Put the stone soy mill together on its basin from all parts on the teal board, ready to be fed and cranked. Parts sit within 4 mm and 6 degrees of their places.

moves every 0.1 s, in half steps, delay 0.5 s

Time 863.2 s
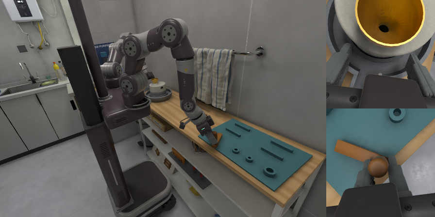C527 R549620393549587495493498400026e510502400 L466609577536582455422500438091e433507564

R466478598493470504500
R462484606491466505500
R461486608492464507500
R459486609494462505500
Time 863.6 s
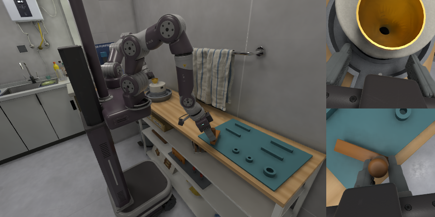C527 R547616397547588496497497400026e507498404 L467609577536582455422500438091e433507564

R460486610495460504500
R460486610495460504500
R462486612497460503500
R462486612498460501500
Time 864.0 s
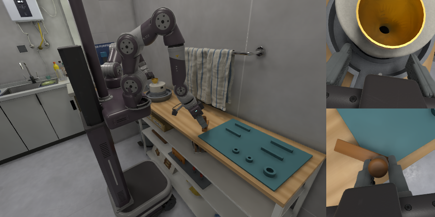C527 R540611417545589499516490402026e502492418 L467609577536582455422500438091e433507564

R462484612500462500500
R460484613503464500500
R461484615504466499500
R461484615506468500500
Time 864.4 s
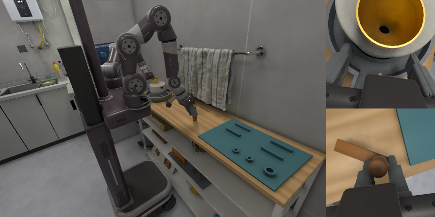C527 R532609440542591505542486410026e496488432 L467609577536582455422500438091e433507564

R461484615508472501500
R461482615510474499500
R461482615511478501500
R460482616513480502500
